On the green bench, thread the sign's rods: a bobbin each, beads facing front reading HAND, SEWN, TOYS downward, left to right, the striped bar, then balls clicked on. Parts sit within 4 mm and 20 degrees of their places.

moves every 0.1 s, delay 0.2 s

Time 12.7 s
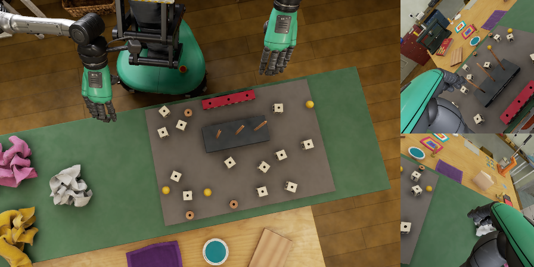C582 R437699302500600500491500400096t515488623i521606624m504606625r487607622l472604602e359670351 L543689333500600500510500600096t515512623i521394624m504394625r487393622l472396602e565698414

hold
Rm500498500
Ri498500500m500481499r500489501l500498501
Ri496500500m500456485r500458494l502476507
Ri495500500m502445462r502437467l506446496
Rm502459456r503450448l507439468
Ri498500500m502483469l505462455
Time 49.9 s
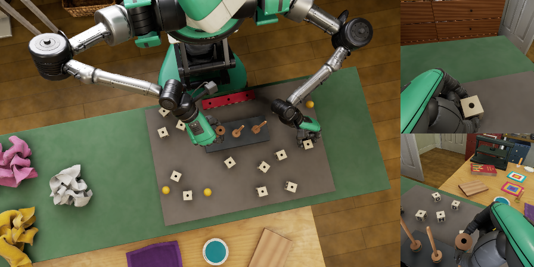C582 R513720281547587513528500404014t516525624i516563626m507545562r490543556l478542551e400680324 L598765276514581443403500475016t515477624i515434626m506456574r490459565l479461559e621720360

R500541501 Lm500500497r500500497l501499497
R500542500 Lm500500497
R500540500 Lm500500497r500499497l500500498
R500536500
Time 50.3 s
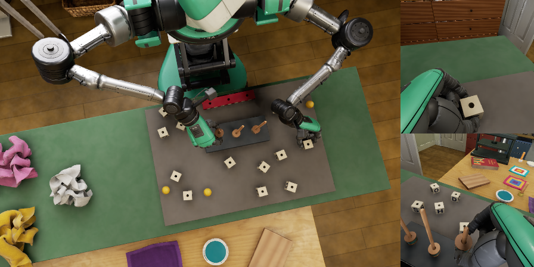C582 R513735281547587513528500404014t516525625i516563626m507545562r490543556l478542551e401683322 L598765276515581443403500475015t515476624i516435625m507456570r490459561l479460555e621720360

R500533500 Lm500500497r500499497l500500498
R500527500e504510493
R500524500e504507494 Lm500500497r500499498l500499499
R500519500
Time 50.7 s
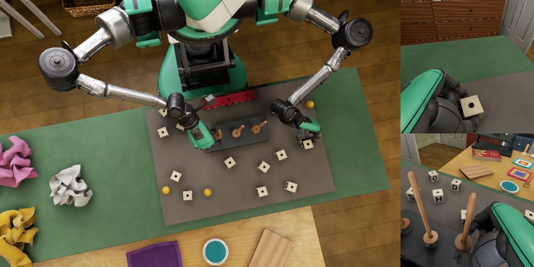C582 R513750281547587513528500404014t516525625i516563626m507545562r490543556l478542551e402689318 L598765276514581443403500475015t515476624i516435625m507456567r490459558l479460553e621720360

R500515500
R500511500 Lm500499499r500499499l500499499
R500507500
R500503500
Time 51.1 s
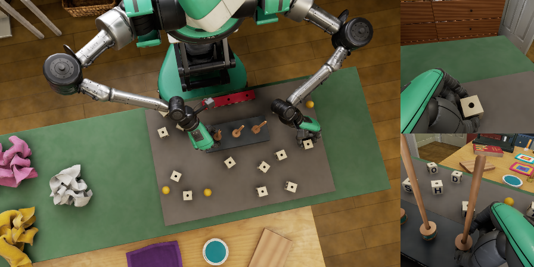C582 R513758281547587513528500404014t516525625i516563626m507545562r490543556l478542551e403692316 L598765276515581443403500475015t515476624i515435625m507456564r490458557l478459552e621720360

hold
hold
R500502500t500509498i501491497 L499493501
Rt500503499i500497499 L497485503
Rt500499500i500501500 L491477509e502488500
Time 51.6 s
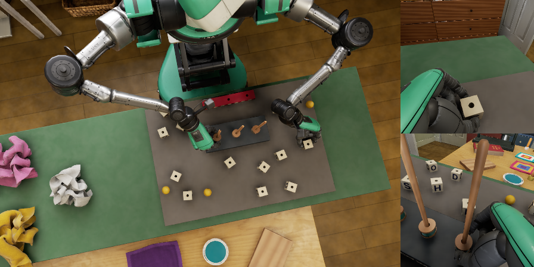C582 R513760281547587513528500404014t516525625i516563626m507545562r490543556l478542551e403693316 L598765276514581443403500475016t515476624i515435625m507455563r490457556l478458551e621720360

Rt500499500i500502500 L484474516e502480499
Rt500499500i500502500 L476473525500501500500e501474498
Rt500497500i500502500 L469474531e499472496
R500500500t499494500i500506500m500500502r500499501l500499501 L463475532501502500500e493464490
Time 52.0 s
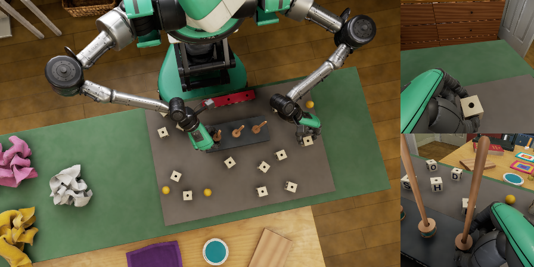C582 R513760281547587513528500404016t516523625i516564626m507545562r490543556l478542551e403693316 L594757280514581443403499475016t515476624i515435625m507455563r490457556l478458551e622715360

R499499500t499488500i500513500m500499506r500499502l500500503 L459475528501502500500e488453485
R495497499t499482499i500516499m500499508r500498506l500499504 L456475524501503500500e479447480
R490494498t499486500m500499507r500499504l501498506 L455475521
R482489495t499493500m500500506r500499507 L453474517501502500500e467452478
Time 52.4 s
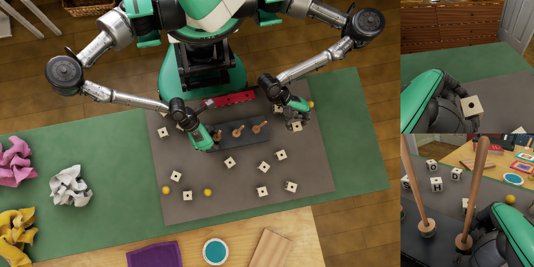C582 R513760281547587513528500404025t516518625i516571626m507544565r490542557l478542552e403693316 L580747291513581442403499478016t515476624i515435625m507455563r490457556l478458551e619701357

R473488495t500502500i500502500r500499505l500500502e475508521 L452475514501502500500e461448481
R464487497499499501500t500505500r500499503l500500502e469512528 L451474511501503500500e455445487
R459488500499498503500t500505500r500500502e467517533 L450473509e451447493
R454490504499497505500r500500501l501499502e468521538 L450474505500502500500e448452497
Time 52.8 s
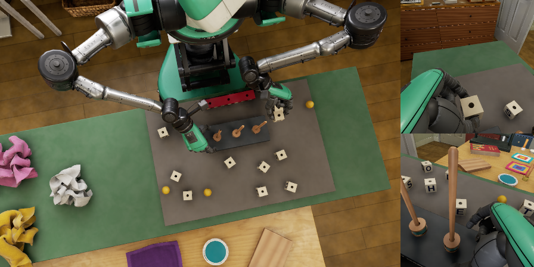C582 R508758280547587513528500404043t515505624i515583625m507543573r490541563l478540558e397693321 L564738298511581442402500480016t515476624i515435625m507455563r490457556l478458551e607681348

R451493507499496505500 L451474501500503500500e448459502
R448494508498496506500 L451475497e451468502
R448495509498496506500 L451475494501503501500e456480498
R450495509498496506500 L452476491e460490494
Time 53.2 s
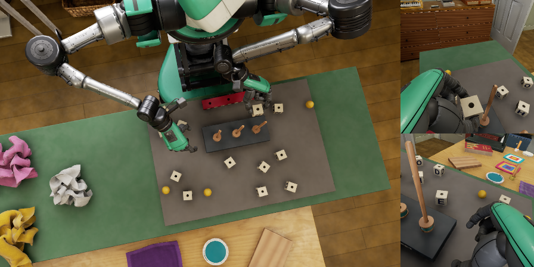C582 R488753280542590513531500405038t515510624i515583625m507544574r490540566l479539560e384702336 L542726300510580441401500484016t515476624i515435625m507455563r490457556l478458551e586662346

R455496508498496505500 L456478489500502500500
R463499506499497504500 L462481488
R471502505500498503500 L469484489
R482506503 L478489492500501501500
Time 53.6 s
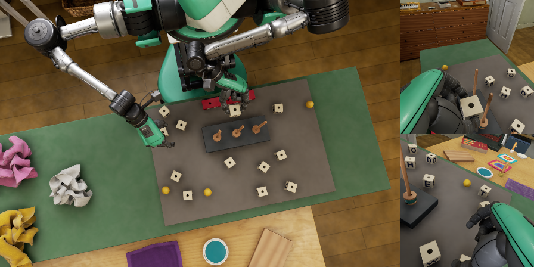C582 R467751284535593512536499407038t515510624i515583625m507544574r490540566l479539560e376713355 L522717297508581442401500486016t515476624i515435625m507455563r490457556l478458551e569656345

R492509502500500501500 L485492494
R498507501 L492496497
hold
hold
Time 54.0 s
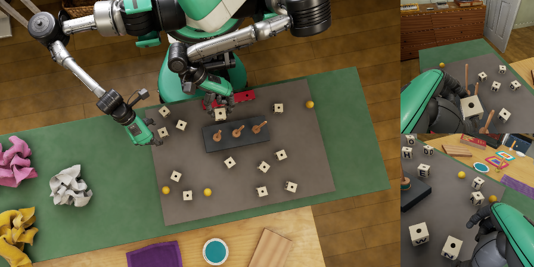C582 R459753285532594513538500407038t515510624i515583625m507544574r490540566l479539560e375718363 L512712294507581442401500487016t515476624i515435625m507455563r490457556l478458551e560656343

L501499500
hold
R501502500t500504500i499494500 L501500497499500500500
R503507501 L502501492
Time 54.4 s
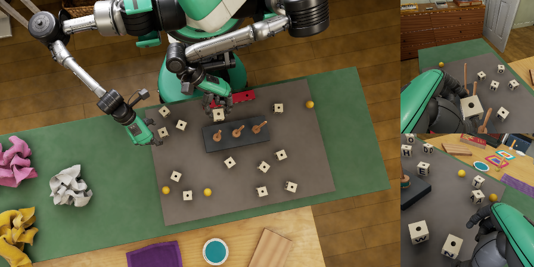C582 R459754285532594513538500407038t515510624i515583625m507544574r490540566l479539560e375718363 L511711293507581442401500487016t515476624i515435625m507455563r490457556l478458551e560657343

R505512502t500504500 L503502485499500500500
R506516502t500504500i500495500 L504503479499500500500
R506517502 L504503478
R506516502t500504500i500496500 L504502481499500500500
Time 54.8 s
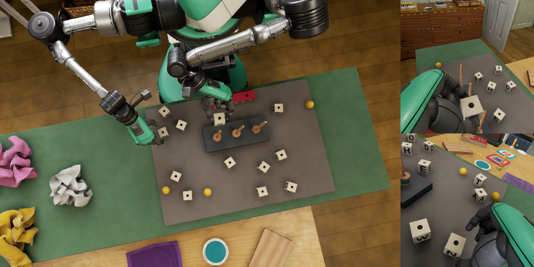C582 R460757286532594513538500407031t515514624i515577625m507544574r490540566l479539560e375718363 L512712289507580441401499487016t515476624i515435625m507455563r490457556l478458551e560657342

R505513502t500504500i500496500 L502502488
R503508502t500504500i500496500 L501504495
R501504502t500504500i500496500 L500505499499500500500
Rt500504500i500496500 L500506501
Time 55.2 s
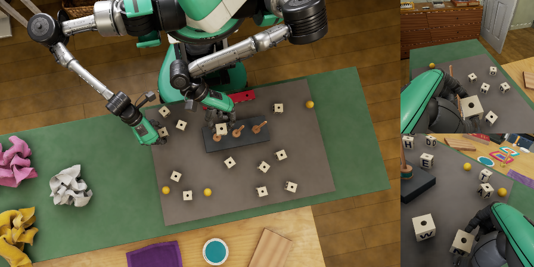C582 R462764286532594513538500407024t515519624i515572625m507544574r490540566l479539560e375717361 L514713282507580440401499487016t515476624i515435625m507455563r490457556l478458551e559659340

R500500500t500504500i500496500 L500506501
Rt500504500i500496500 L500506500
Rt500505500i500496500 L500509500
Rt500502500i500499500 L500514500
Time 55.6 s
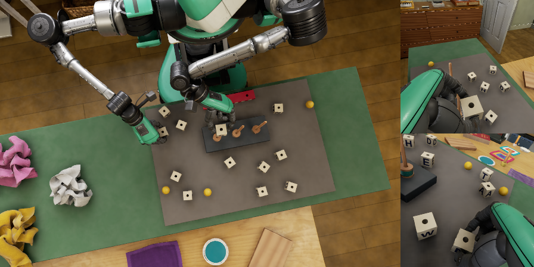C582 R462764287532594513538500407018t515523624i515568625m507544574r490540566l479539560e375717362 L514716282507579440401499487016t515476624i515435625m507455563r490457556l478458551e559660339

Rt501506499i501494499m500500499r500500498l500500499 L500521500
Rt501510497i502490497m500500497r500500497l500500497 L500529499e496507494
Rt501511497i502489497l501500497 L501536499e497514488
Rt501512497i502488497m500500497r500500497 L501540499e503526480
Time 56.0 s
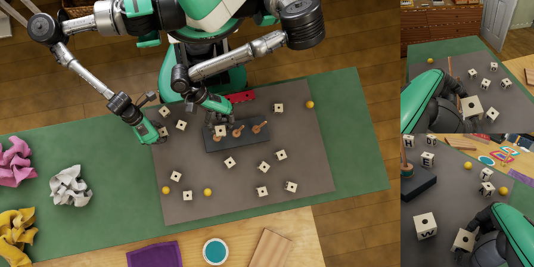C582 R462764287532594513538500407016t515524625i515568626m507544574r490540566l479539560e375717362 L514721282507579440401499487016t515476624i515435625m507455563r490457556l478458551e559662338

Ri501488497m500500497r500500497l501501497 L500541499e505534476
Rm500500497r500500497 L500539499e504535478
Rm500500497r500500497l500500498 L500534499e502530483
Rm500500497r500500497l500500498 L500529499e502528486
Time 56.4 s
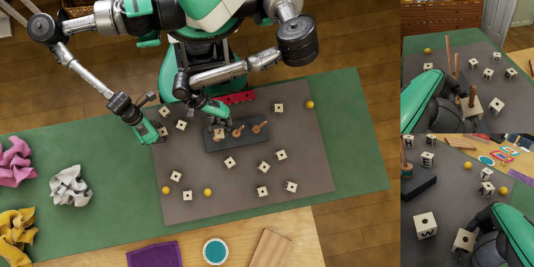C582 R462764287532594513537500407015t515525624i515566625m507544569r490540561l479540555e375717362 L514738282507579440401499487016t514476624i515435625m507455563r490457556l478458551e559671331

L501525499e503525489
Rm500500497r500501498l500501498 L501520499e502521491
L501515499e503517494
L500510499e500508497
